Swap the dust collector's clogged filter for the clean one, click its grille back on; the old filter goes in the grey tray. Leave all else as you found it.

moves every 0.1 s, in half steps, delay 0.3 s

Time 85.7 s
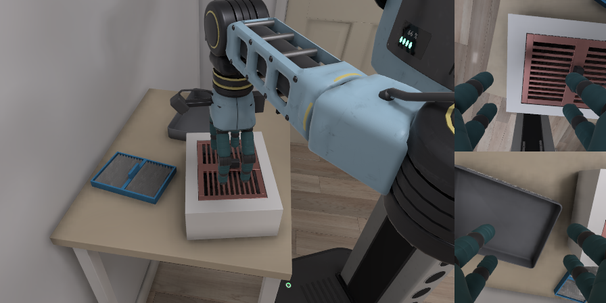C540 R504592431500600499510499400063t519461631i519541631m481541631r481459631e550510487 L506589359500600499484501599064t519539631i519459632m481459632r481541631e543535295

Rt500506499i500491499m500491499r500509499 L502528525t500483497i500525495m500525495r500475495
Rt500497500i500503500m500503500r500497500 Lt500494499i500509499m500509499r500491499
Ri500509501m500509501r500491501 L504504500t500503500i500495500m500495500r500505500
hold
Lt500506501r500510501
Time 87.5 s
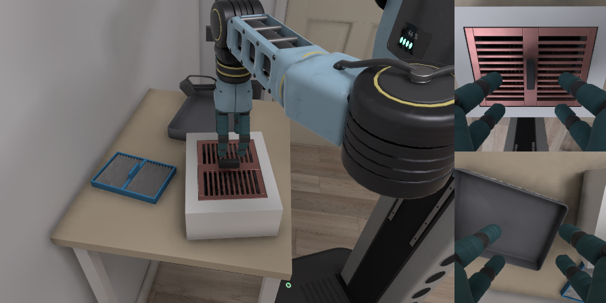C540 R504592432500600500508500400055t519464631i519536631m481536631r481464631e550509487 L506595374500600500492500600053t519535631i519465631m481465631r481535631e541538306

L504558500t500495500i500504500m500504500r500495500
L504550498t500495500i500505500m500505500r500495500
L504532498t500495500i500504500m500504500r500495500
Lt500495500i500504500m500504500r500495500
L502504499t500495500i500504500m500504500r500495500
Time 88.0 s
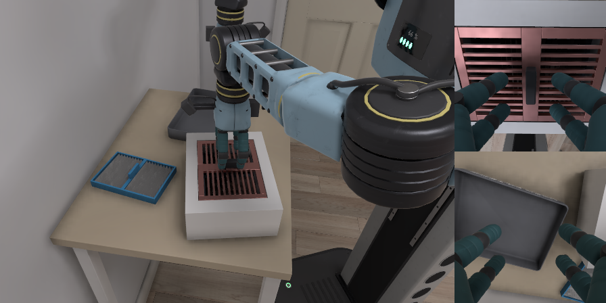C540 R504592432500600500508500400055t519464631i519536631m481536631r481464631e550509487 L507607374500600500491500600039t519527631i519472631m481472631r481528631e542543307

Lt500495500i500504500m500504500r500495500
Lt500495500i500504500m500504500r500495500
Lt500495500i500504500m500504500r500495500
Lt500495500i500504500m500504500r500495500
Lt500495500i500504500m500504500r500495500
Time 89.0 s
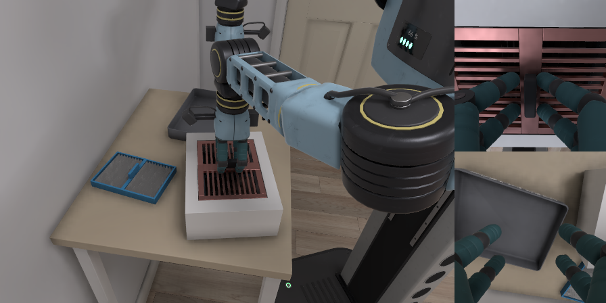C540 R504592432500600500508500400055t519464631i519536631m481536631r481464631e550509487 L507610374500600500491500600013t519513631i519483631m481483631r481514631e542544307

Lt500478490i500528485m500528485r500471483
Lt500468480i500542469m500542469r500458465
Lt500467476i500543463m500543463r500456459
L502496495t500468477i500542464m500542464
L502490495i500542464r500457460
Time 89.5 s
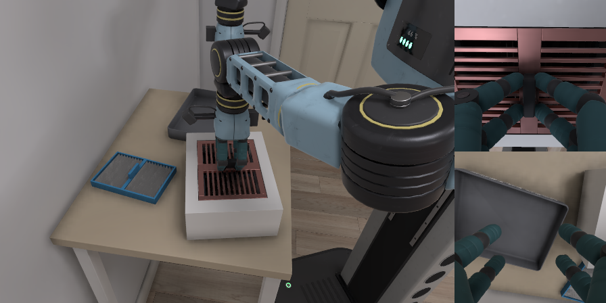C540 R504592432500600500508500400055t519464631i519536631m481536631r481464631e550509487 L506610374500600500491500600005t519509630i519488630m481488630r481510631e542544307

L502480495
L503468497
L503458497
L504446498
L502448499
L503464501
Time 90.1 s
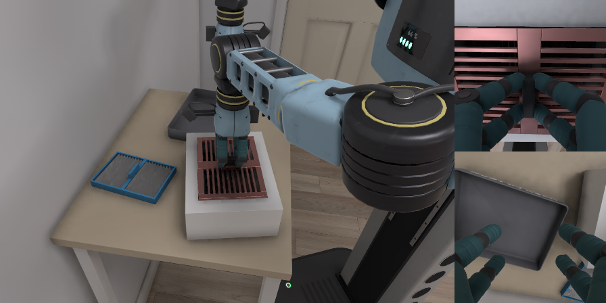C540 R504592432500600500508500400055t519464631i519536631m481536631r481464631e550509487 L506606374500600500491500600004t519509630i519488630m481488629r481509630e542542306

hold
hold
hold
hold
R505500482 L512498484
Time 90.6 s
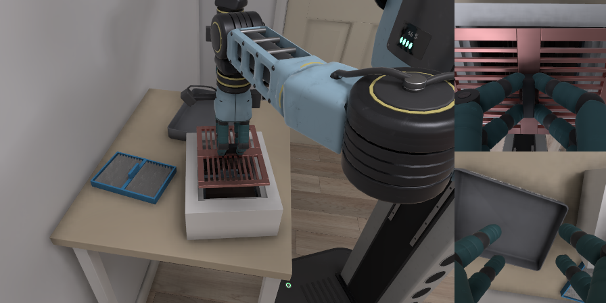C540 R504592432500600500508500400055t519464631i519536631m481536631r481464631e550509487 L506599374500600500491500600004t519509630i519488630m481488629r481509630e541539306

R504500465e477554503 L521498469
R503498448e460522489 L530498449
R503498437e444480468 L535498441502500499500
R504500426e430442446 L540498432r500458462
R506502405e415430422 L549498417
R505502388500498500500e406430402 L558498404
R507502377 L565498395
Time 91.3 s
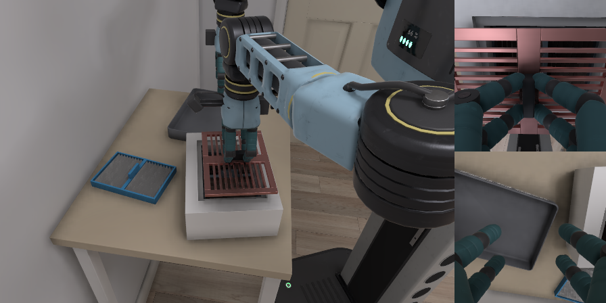C540 R505592424500600500508500400055t519464631i519536631m481536631r481464631e541509483 L511599366500600500491500600004t519509630i519488630m481488629r481509630e543539294

R509502371 L565498390
R509504371 L567498389
R508508374 L567500389
R508516380e441512397 L566500392
R506520390e448532412 L562500398
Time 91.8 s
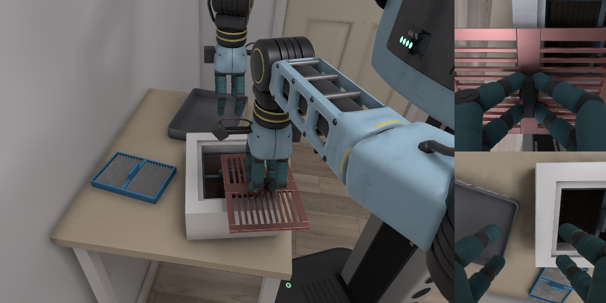C540 R505593400500600502509502400055t519464631i519536631m481536631r481464631e523497459 L523599346499600501491499600004t519509630i519488630m481488629r481509630e554539272

R506520410e457548438 L553498413
R503518433496500502500e466554463 L542498433
R501510462e480542485 L528498459
L513498481
R501502497
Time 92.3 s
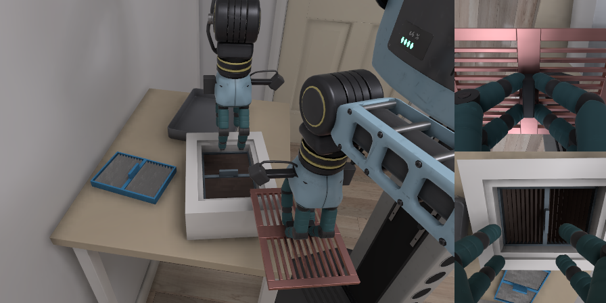C540 R507597377500600502509502400055t519464631i519536631m481536631r481464631e512502441 L536599325500600501491499600004t519509630i519488630m481488629r481509630e572537255

hold
hold
L503498501500502500500
hold
hold
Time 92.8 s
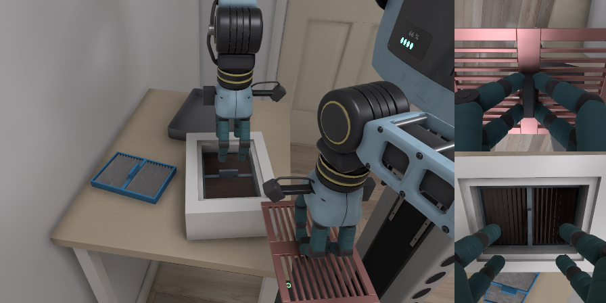C540 R507598374500600501509501400055t519464631i519536631m481536631r481464631e511505440 L538599321500600501491499600004t519509630i519488630m481488629r481509630e574536254

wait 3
R502498504 L501498502
hold
hold
L501498502i500543463
R503500501
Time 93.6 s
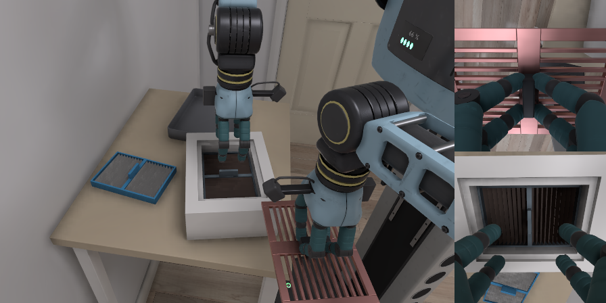C540 R507598374500600501509501400055t519464631i519536631m481536631r481464631e511505441 L538600321500600501492499600004t519509630i519488630m481488629r481509630e574536254

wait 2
R503512501t500505500i500495500m500495500r500505500
R502518504
Rt500505500i500495500m500495500r500505500
Rt500505500i500495500m500495500r500505500
R503500501t500505500i500495500m500495500r500505500
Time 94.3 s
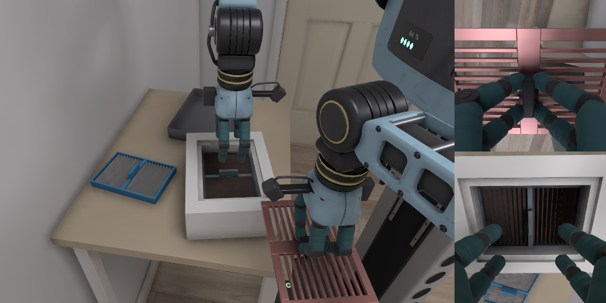C540 R507599374500600501509501400049t519467631i519533631m481533631r481467631e511506440 L538599321500600501492499600004t519509630i519488630m481488629r481509630e574537254

Rt500505500i500495500m500495500r500505500
Rt500505500i500495500m500495500r500505500
Rt500505500i500494500m500494500r500506500
Rt500505500i500494500m500494500r500506500
Rt500505500i500494500m500494500r500506500
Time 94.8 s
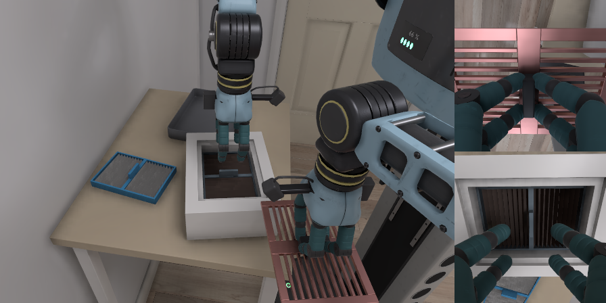C540 R507600374500600501509501400036t519474631i519526631m481526631r481473631e511506440 L538599321500600501492499600004t519509630i519488630m481488629r481509630e574537254

Rt500505500i500494500m500494500r500506500
Rt500505500i500494500m500494500r500506500
Rt500505500i500494500m500494500r500506500
Rt500505500i500494500m500494500r500506500
Rt500505500i500494500m500494500r500506500 Li500543462m500542463r500458463
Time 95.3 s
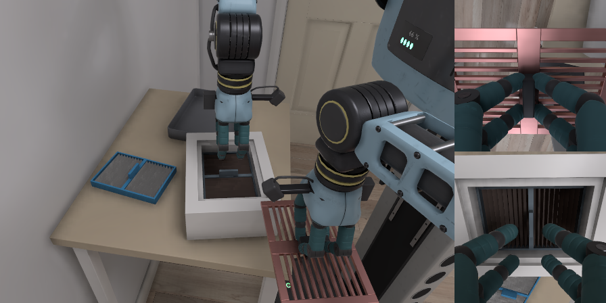C540 R507600374500600501509501400020t519482631i519518631m481518631r481482631e511506440 L538600321500600501492499600004t519509630i519488630m481488629r481509630e574537254

Rt500505500i500494500m500494500r500506500
Rt500505500i500494500m500494500r500506500
Rt500505500i500494500m500494500r500506500
Rt500505500i500494500m500494500r500506500
Ri500497499m500497499r500503499
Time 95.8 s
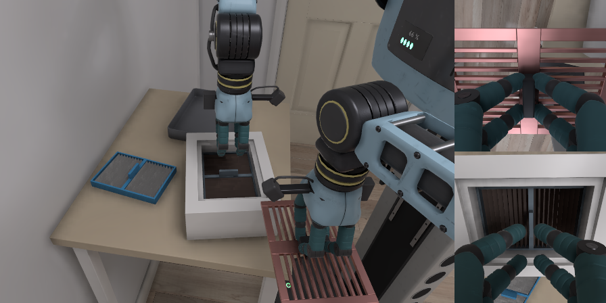C540 R507600374500600501509501400004t519490631i519510631m481510631r481490631e511506440 L538600321500600501492499600004t519509630i519488630m481488629r481509630e574537254

Rt500511495i500483491m500483491r500517491
Rt500512494i500481490m500480490r500520490
Rt500505497i500491496m500491496r500509496
Rt500502499i500495498m500495498r500505498
Rt500502499
Rt500502499i500495498
hold
Ri500496498m500495498r500505498
R503500501t500501499i500497498m500496498r500504498
R503502501t500493501i500506500m500506500r500494500
R503504503497500499500t500481501i500520501m500519500r500481500
Rt500476500i500526500m500526500r500474500
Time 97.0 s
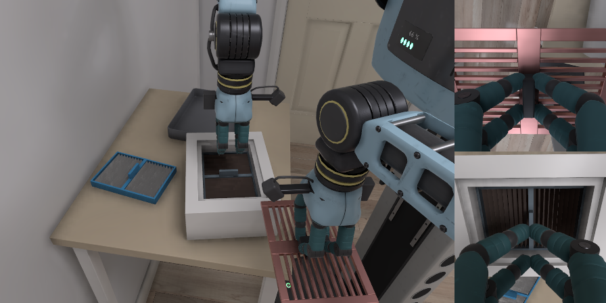C540 R507600374500600501509501400000t519493631i519506631m481506631r481494631e511506440 L538600321500600501492499600004t519509630i519488630m481488629r481509630e574537254

hold
Rt500491499m500512499r500488499
hold
hold
R501504502t500502500i500498500m500498500r500502500
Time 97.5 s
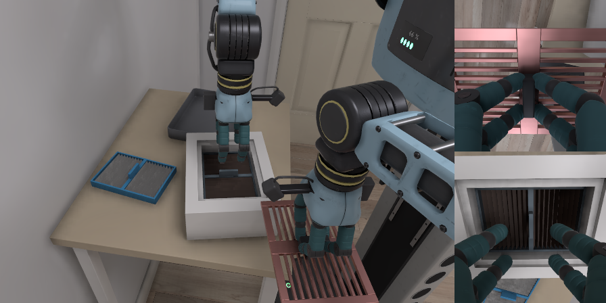C540 R507601375500600499509499400046t519468631i519530631m481531631r481469631e511507441 L538599321500600501492499600004t519509630i519488630m481488629r481509630e574537254

Rt500504500i500496500m500496500r500504500
Rt500505500i500495500m500495500r500505500
Rt500505500i500495500m500495500r500505500
Rt500505500i500495500m500495500r500505500 Lr500458464
Rt500505500i500495500m500495500r500505500
Rt500505500i500495500m500495500r500505500
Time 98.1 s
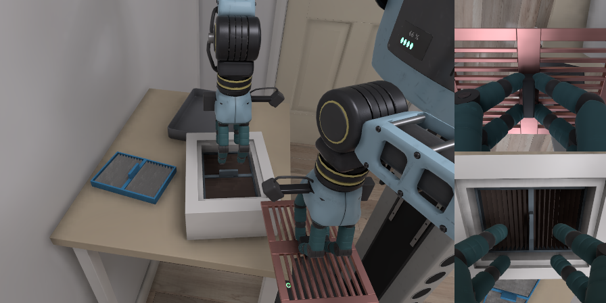C540 R507601375500600499509499400040t519472631i519528631m481528631r481472631e511507441 L538600321500600501492499600004t519509630i519488630m481488629r481509630e574537254

Rt500505500i500495500m500495500r500505500
Rt500505500i500495500m500495500r500505500
Rt500505500i500495500m500495500r500505500
Rt500505500i500495500m500495500r500505500
Rt500505500i500495500m500495500r500505500
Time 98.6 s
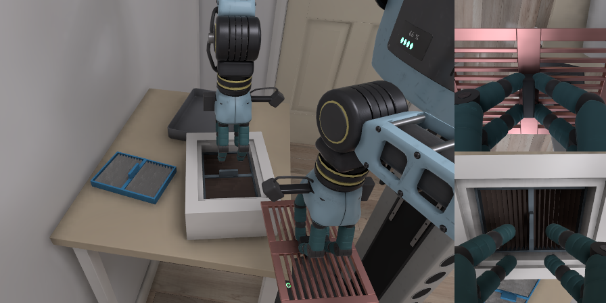C540 R507601375500600499509499400026t519480631i519522631m481521631r481479631e511507441 L538600321500600501492499600004t519509630i519488630m481488629r481509630e574537254

Rt500505500i500495500m500495500r500505500
Rt500505500i500495500m500495500r500505500
Rt500505500i500495500m500495500r500505500
Rt500505500i500495500m500495500r500505500
Rt500505500i500495500m500495500r500505500
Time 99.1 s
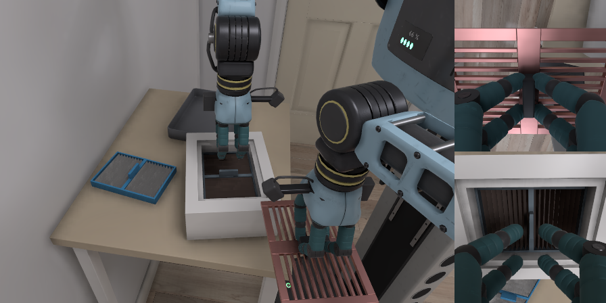C540 R507601375500600499509499400011t519487631i519515631m481514631r481486631e511507441 L538600321500600501492499600004t519509630i519488630m481488629r481509630e574537254

Rt500505500i500495500m500495500r500505500
Ri500495500m500495500r500505500
Rt500502499i500497499m500497499r500503499
Rt500509496i500487494m500487494r500513494
Rt500504498i500494497m500494497r500506497
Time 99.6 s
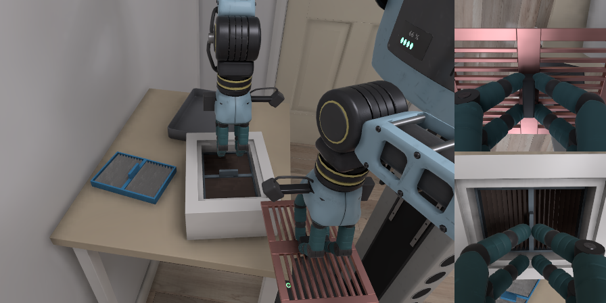C540 R507601375500600499509499400000t519494631i519508631m481508631r481492631e511507441 L538600321500600501492499600004t519509630i519488630m481488629r481509630e574537254

Rm500495498r500505498
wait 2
R498494514t500501499i500497498m500497498r500503498
R492488532t500490501i500508500m500508500r500492500
R485480555t500476501i500522501m500523501r500477501
R478472573501500502500t500470500i500528500m500529500r500471500
R471468587e539484577 Li500543461r500458465
R469464593t500489499m500513499r500487499e546480578
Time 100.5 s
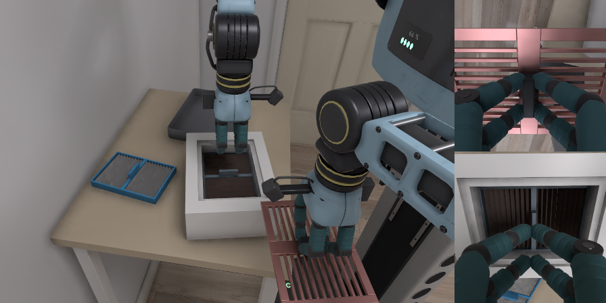C540 R506600378500600499509499400004t519490631i519510631m481509631r481491631e512506446 L538600321500600501492499600004t519509630i519488630m481488629r481509630e574537254

R472468585e544486570
R479474571i500502500
R487484545
hold
hold
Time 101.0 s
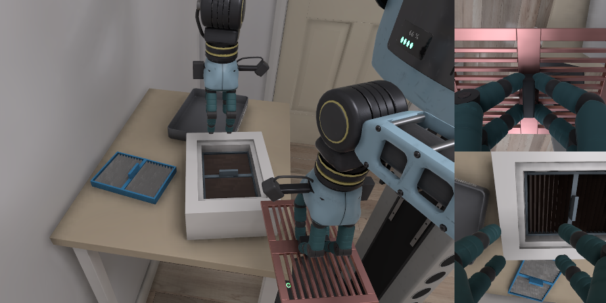C540 R499594395500600499509499400056t519464631i519536631m481535631r481464631e521504462 L538599321500600501492499600004t519509630i519488629m481488629r481509630e574536254

hold
hold
hold
R501498502
R498496510501504502500
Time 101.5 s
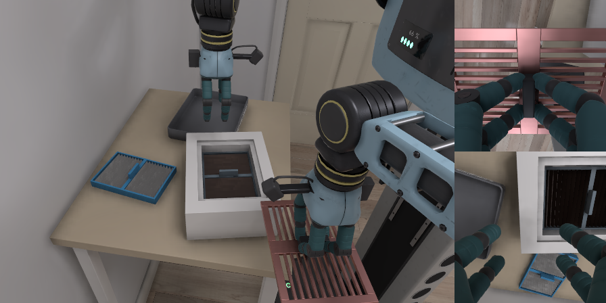C540 R498592399500600499509500400056t519464631i519536631m481536631r481464631e522504464 L538600321500600501492499600004t519509630i519488629m481488629r481509630e574536254

R490494522502508504500
R482490539504514505500e517494519
R475486557504522505500e527490527
R472482574503528507500e538490536
R471482587501534508500e549496546
R475484596501538506500e556504552
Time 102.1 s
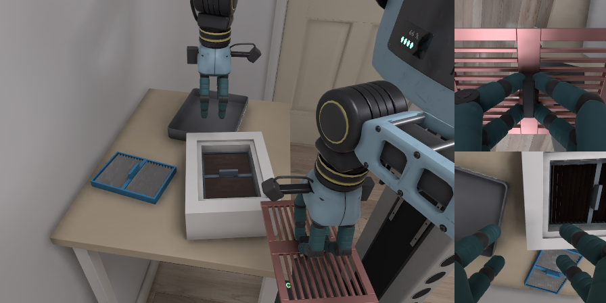C540 R495591403498600501504501400056t519464631i519536631m481536631r481464631e525503467 L538600321500600501492499600004t519509630i519488629m481488629r481509630e574536254

R481488600498542505500e563514557
R490494596495544502500e562528556
R500504583491544500500e562542556
R511516563485542496500e557558549
R519526538480538494500e552572543
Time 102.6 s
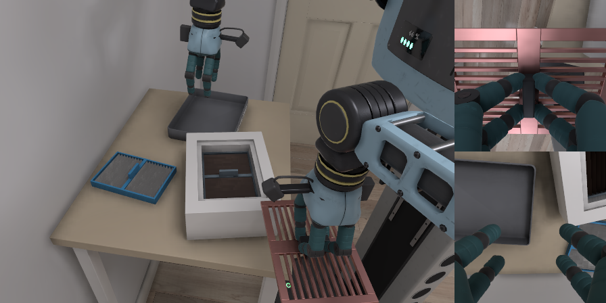C540 R489588422494600501477499403056t519464631i519536631m481536631r481464631e538506480 L538599321500600501492499600004t519509630i519488629m481488629r481509630e574536254

R524536505475530489500e536588532
R528542470472522486500e520602520 Le498496501
R530546434471512484500e498610505
R530542399472500486500e479616487
R528532371475488487500e459610472
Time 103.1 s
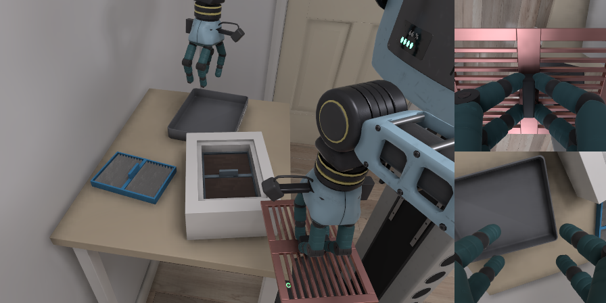C540 R491593432497599488451488414056t519464631i519536631m481536631r481464631e548521489 L538599321500600501492499600004t519509630i519488629m481488629r481509630e574536254

R530520355478478490500e440594454 Lr500459466
R532508350483470492500e425574439
R535498351491464495500e414550429
R539490362498460501500e410528422
R538486378505458506500e409502418
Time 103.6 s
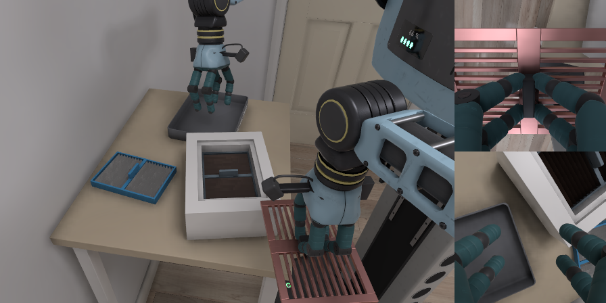C540 R498601408509595470453477415056t519464631i519536631m481536631r481464631e540543482 L538599321500600501492499600004t519509630i519488629m481488629r481509630e574536254

R536486399511458510500e415484417
R530486421517460514500e422470419
R524488441521462517500e433460423
R516490458522468519500e443450431
R509492472522472519500e454448442
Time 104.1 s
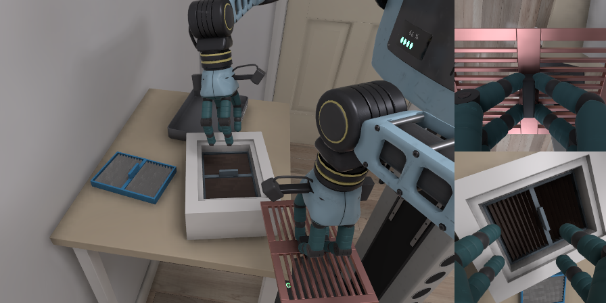C540 R505599382515596476480479404056t519464631i519536631m481536631r481464631e521544465 L538599321500600501492499600004t519509630i519488629m481488629r481509630e574536254

R503492483522478519500e464450448
R500492491518482516500e473458455
R499494498515488513500e482466464
R498496501510492509500
hold
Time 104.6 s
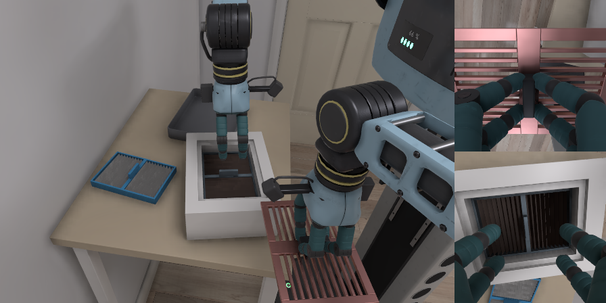C540 R507598374505600494504494400056t519464631i519536631m481536631r481464631e512534452 L538600321500600501492499600004t519509630i519488629m481488629r481509630e574536254

hold
R503498501501500502500
hold
hold
hold
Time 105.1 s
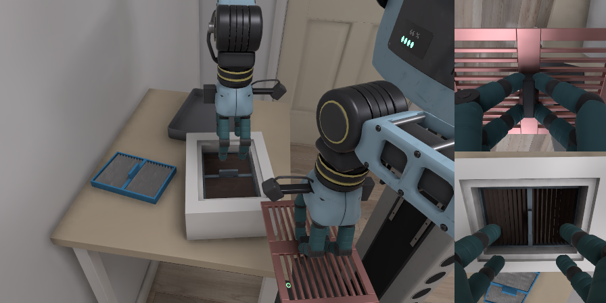C540 R507597374501600500509500400056t519464631i519536631m481536631r481464631e510531450 L538600321500600501492499600004t519509630i519488629m481488629r481509630e574536254

R500516500t500505500i500495500m500495500r500505500
R500534500
R500554500t500505500i500495500m500495500r500505500
R503566501t500505500i500495500m500495500r500505500
R503566501t500505500i500495500m500495500r500505500
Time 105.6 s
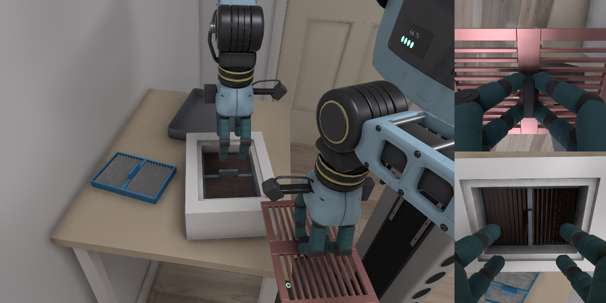C540 R507598374500600500508500400052t519466631i519535631m481534631r481466631e510532449 L538599321500600501492499600004t519509630i519488629m481488629r481509630e574536254

R503562501t500505500i500495500m500495500r500505500
R503552501t500505500i500495500m500495500r500505500
R503542501t500505500i500495500m500495500r500505500e499512494
R503526501t500505500i500495500m500495500r500505500
R503512501t500505500i500495500m500495500r500505500
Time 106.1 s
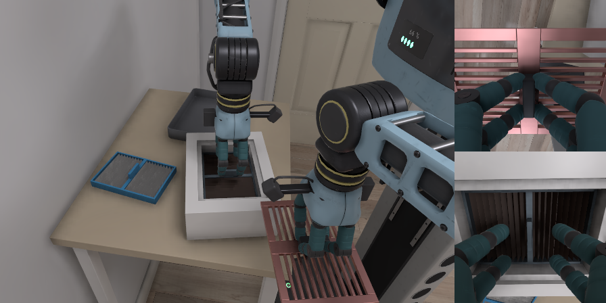C540 R507612374500600501508501400038t519473631i519528631m481527631r481473631e511538448 L538599321500600501492499600004t519509630i519488629m481488629r481509630e574536254

Rt500505500i500495500m500495500r500505500
Rt500505500i500495500m500495500r500505500
Rt500505500i500495500m500495500r500505500
Rt500505500i500495500m500495500r500505500
Rt500505500i500495500m500495500r500505500
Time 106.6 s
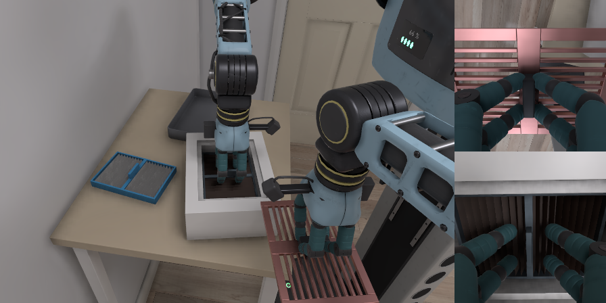C540 R507616374500600500508500400024t519481631i519521631m481520631r481480631e511539447 L538599321500600501492499600004t519509630i519488629m481488629r481509630e574536254

Rt500505500i500495500m500495500r500505500
Rt500505500i500495500m500495500r500505500
Rt500505500i500495500m500495500r500505500
Rt500505500i500495500m500495500r500505500
Rt500500499i500495500m500495500r500505500
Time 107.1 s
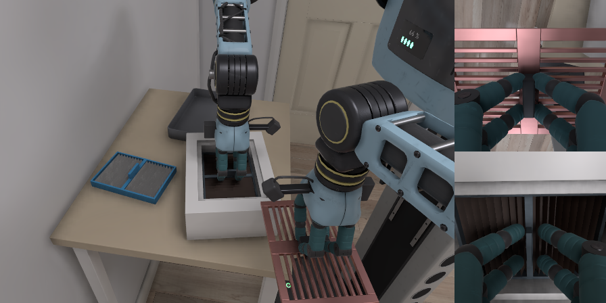C540 R507616374500600500508500400009t519488631i519514631m481513631r481487631e511539447 L538600321500600501492499600004t519509630i519488629m481488629r481509630e574536254

Rt500499499i500499500m500500499r500505500 Li500543460m500542462r500459467
Rt500509496i500489495m500489495r500510495
Rt500523488i500471481m500470481r500529481
Rt500532478i500458464m500457464r500542463
Rt500533475i500456458m500456458r500543458
Rt500532476i500456459m500456459r500542459
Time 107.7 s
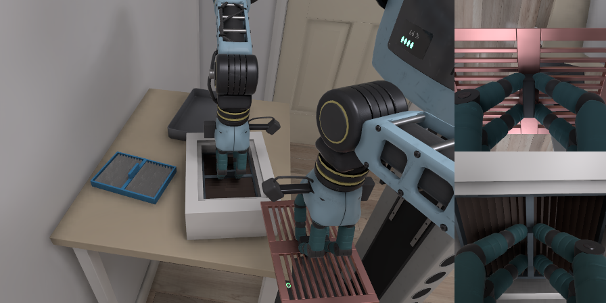C540 R507616374500600500508500400001t519492631i519509631m481509631r481492631e511539447 L538600321500600501492499600004t519509630i519488629m481489629r481509630e574536254

Rt500532477r500542460
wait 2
R502480499
R502460499
R502438499
R502426504
R495426518
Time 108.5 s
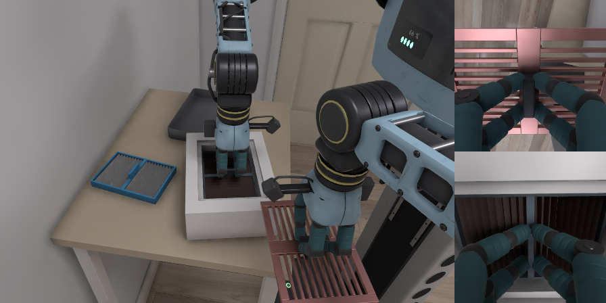C540 R507614374500600500509500400000t519493630i519508630m481508630r481493630e510538448 L538600321500600501492499600004t519509630i519488629m481489629r481509630e574536254

R486436537
R475456566500498500500
R464474591500496500500
R457490609500494500500
R453498617502494499500
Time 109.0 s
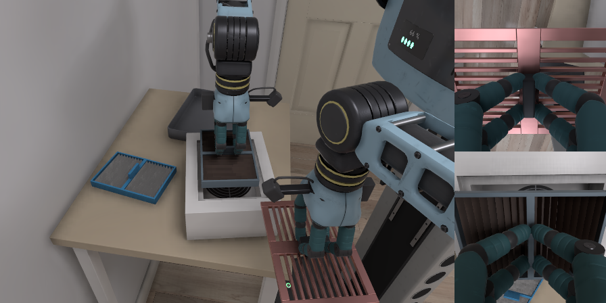C540 R505600379500600500509500400000t519493630i519508630m481508630r481493630e513532454 L538600321500600501492499600004t519509630i519488629m481489629r481509630e574536254

R453500621502494499500
R451500622502494499500
R451500622
R451500620503494501500
R451500620503494501500
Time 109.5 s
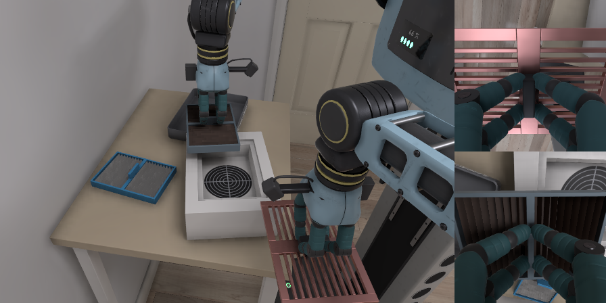C540 R494599403500600499513499401000t519493630i519508630m481508630r481493630e525531473 L538599321500600501492499600004t519509630i519488629m481489629r481509630e574536254

R451502620503494501500t500531478i500456458r500542459
R452506620500494500500
R453516617
R460538603501496502500
R468560584503494501500
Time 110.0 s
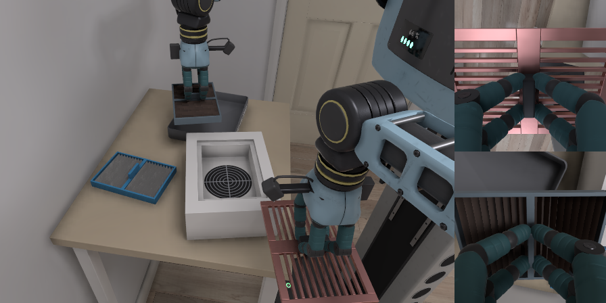C540 R483600429500600499518499402000t519493630i519508630m481508630r481493630e536530482 L538599321500600501492499600004t519509630i519488629m481489629r481509630e574536254

R480572553
R490568526e483506490
R499546507501498502500
hold
hold
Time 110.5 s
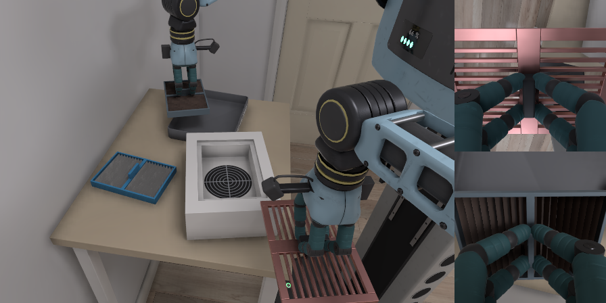C540 R476612446501600499521499402000t519493630i519508630m481508630r481493630e538531483 L538599321500600501492499600004t519509630i519488629m481489629r481509630e574536254

hold
hold
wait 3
R501496497
R500496496
Rt500530479m500456458
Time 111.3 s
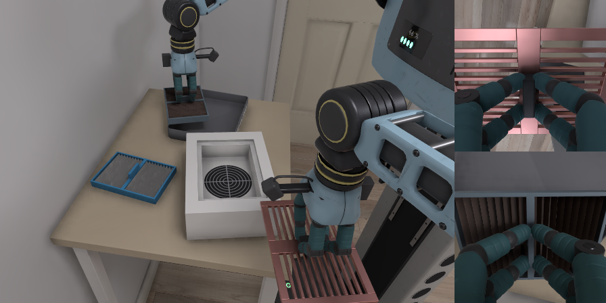C540 R476614446500600500521500402000t519493630i519508630m481508630r481493630e537531483 L538599321500600501492499600004t519509630i519488629m481489629r481509630e574536254

hold
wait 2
R520498500500506500500
R538498501500516500500
R562498501500528500500
R580500502500536500500
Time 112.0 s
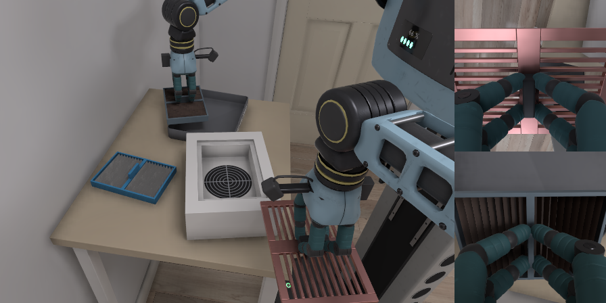C540 R476614445500600500521500402000t519493630i519508630m481508630r481493630e537531483 L538599321500600501492499600004t519509630i519488629m481489629r481509630e574536254

R583508500500536500500
R574520500500532500500
R550538500
R526552499
R509552500
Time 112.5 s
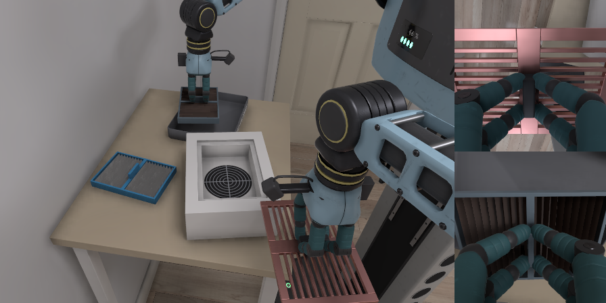C540 R489615446500600500500500400000t519493630i519508630m481508630r481493630e547530488 L538599321500600501492499600004t519509630i519488629m481489629r481509630e574536254

R504542498
R502524499
hold
hold
hold
